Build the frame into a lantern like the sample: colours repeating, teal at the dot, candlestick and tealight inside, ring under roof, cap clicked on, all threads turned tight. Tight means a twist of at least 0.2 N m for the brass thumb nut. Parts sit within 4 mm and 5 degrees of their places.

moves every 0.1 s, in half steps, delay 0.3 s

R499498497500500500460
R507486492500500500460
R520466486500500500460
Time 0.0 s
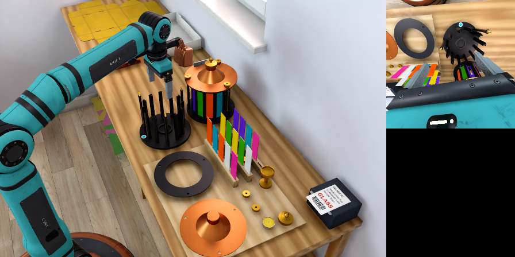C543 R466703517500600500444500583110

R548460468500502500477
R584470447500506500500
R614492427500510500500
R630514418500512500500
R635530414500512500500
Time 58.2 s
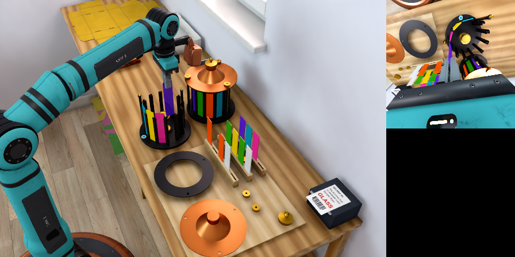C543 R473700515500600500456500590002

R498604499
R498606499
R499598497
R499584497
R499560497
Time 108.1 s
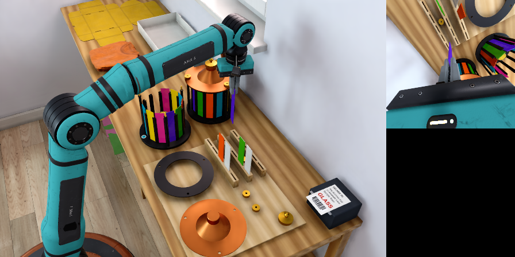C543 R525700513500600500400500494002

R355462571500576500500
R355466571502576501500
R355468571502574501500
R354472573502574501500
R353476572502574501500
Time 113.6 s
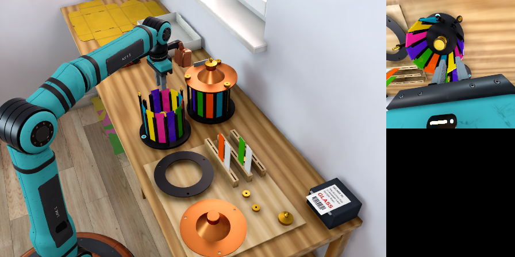C543 R468718538500600500439499579024

R627506386498424499500
R627510386498424499500
R627512386498424499500
R626512385498422499500
R626514385500422500500
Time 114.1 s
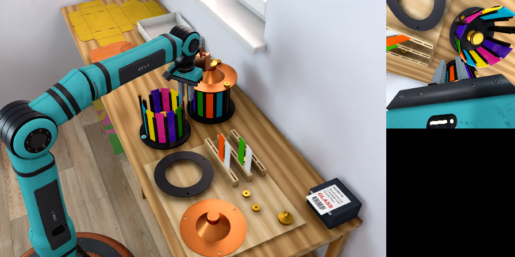C543 R493717517500600501408500538024

R626516385501422498500
R624524389499426497500
R621530394499434497500
R601538408498448499500
R574550432498466499500
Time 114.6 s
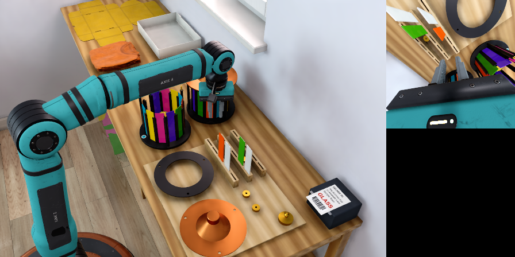C543 R518720494499600501401499486024

R544556459
R521554480
R508542493
R501524498
hold
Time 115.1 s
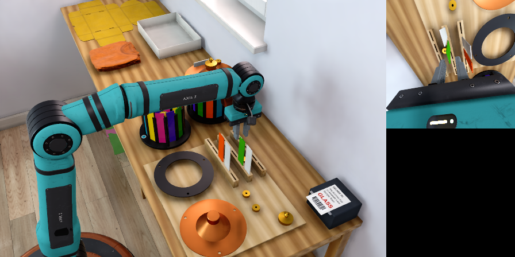C543 R535729480500600501409500458024

hold
hold
R498498499
hold
hold
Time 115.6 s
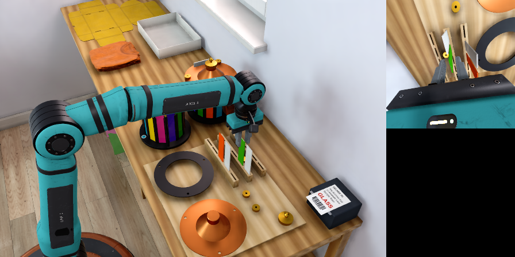C543 R536733479500600500409500458024

hold
R496498502
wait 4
R498498499500500500476
hold
hold
hold
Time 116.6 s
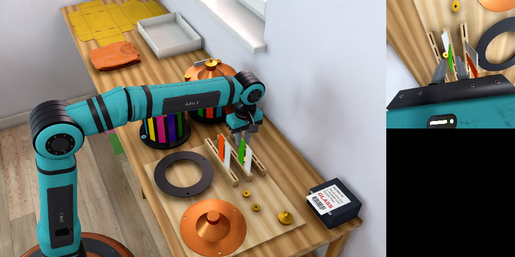C543 R536734479500600500409500458024

R497484501
R497462501
R497430501
R498404499
R493378505500508500500
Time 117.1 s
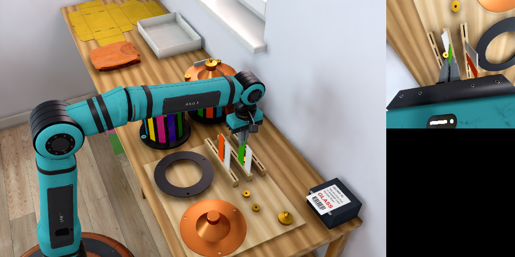C543 R536733479500600500409500458002

R481360512500518500500
R459354527500530500500
R433360545500536500500
R409378563500540500500
R388402579500542500500
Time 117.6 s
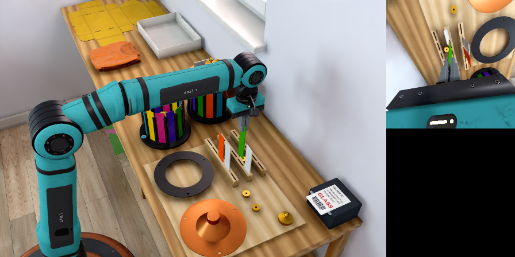C543 R534712481500600500407500463002

R376424588500544500500
R367444595500544500500
R364458597502544501500
R361470598502544501500
R359478597502544501500
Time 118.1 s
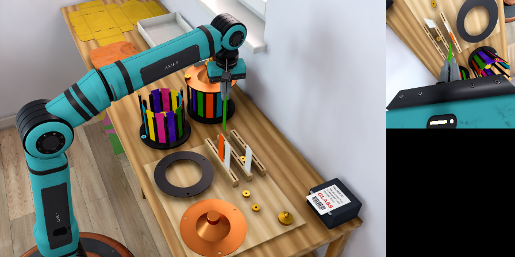C543 R515691494501600500400500490002

R358482598502544501500
R358484598502544501500
R360486599502544501500
R360488599502544501500
R358492598502544501500
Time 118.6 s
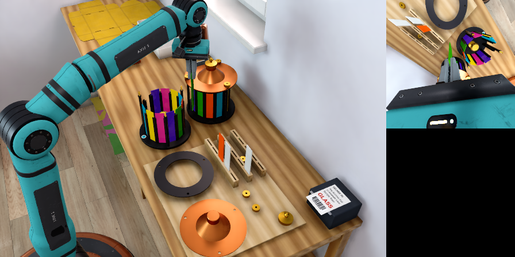C543 R488686514501600500402501521002

R363496594502540501500
R374504587502534501500
R397512570501526503500
R427520550
R454520531
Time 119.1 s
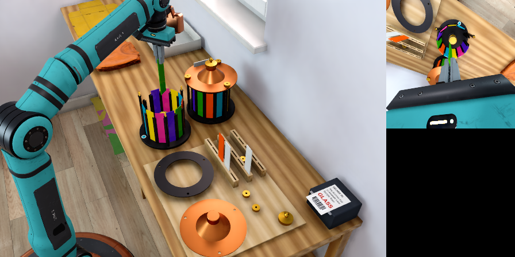C543 R461684534501600500412501548002

R476514514
hold
hold
hold
hold
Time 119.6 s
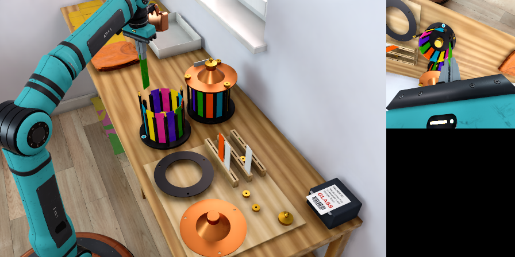C543 R449687542500600500417500556002

hold
hold
R500498496
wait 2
R500520496
R500544496
R502560497
R502560497
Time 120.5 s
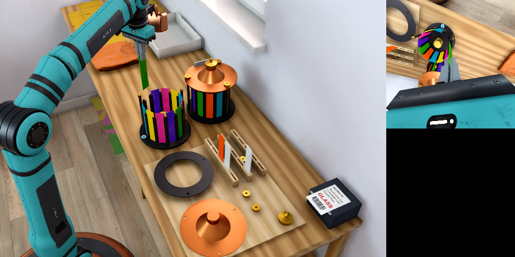C543 R449688542500600500417500556002

R500550496
R500540496
R499542497
R499554497
R499576497
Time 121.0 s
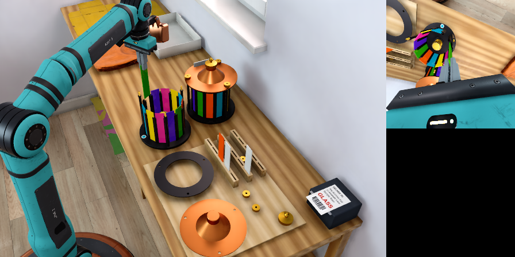C543 R449700542500600500417500556002

R499594497
R499604497501500498500
R499606497
R499596497
R499582497
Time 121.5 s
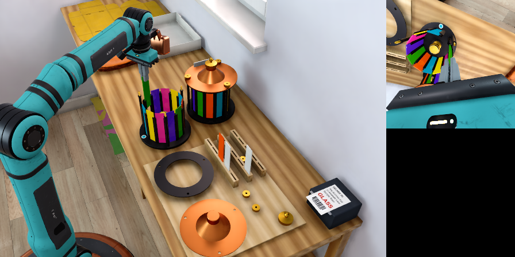C543 R449715542499600500417500556002

R499560497
R500540496
R500522496
hold
hold
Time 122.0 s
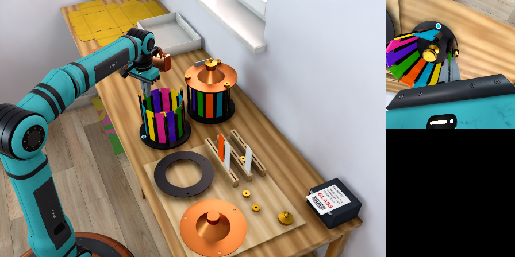C543 R449731542500600500417500556002

hold
hold
R499498497500500500522
hold
hold
hold
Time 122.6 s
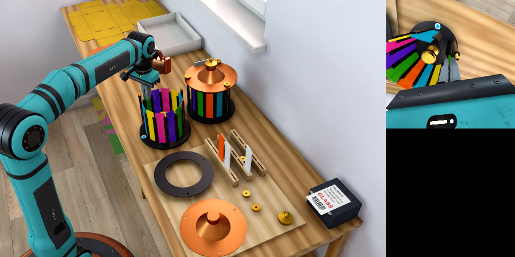C543 R449732542500600500417500556010

R499480497
R501454498
R512420486500494500500
R533392471500484500500
R562388444500470500500
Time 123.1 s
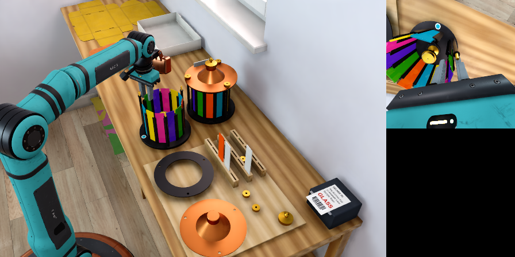C543 R449730542500600500417500556024

R592408419500458500500
R615440400500450500500
R625468390500446500500
R630490386498444499500
R634504383498442499500
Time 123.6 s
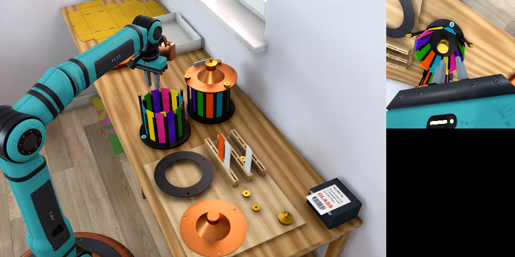C543 R462712532500600500408499538024

R636512384499442497500
R637516382499442497500
R634522383499442497500
R634528383498442499500
R629540387498444499500
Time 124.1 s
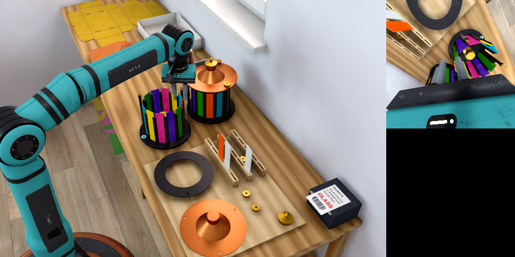C543 R488712510500600501400500500024

R623554393498448499500
R601568413498458499500
R570576439498472499500
R539574465
R517568482
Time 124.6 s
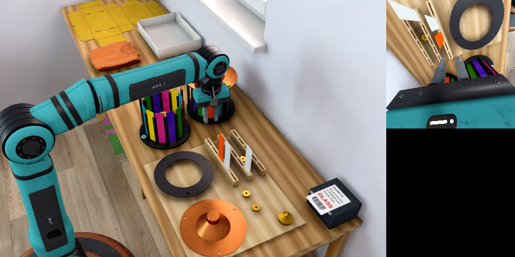C543 R513721488499600501407500464024

R505550491
hold
R498512499
hold
hold
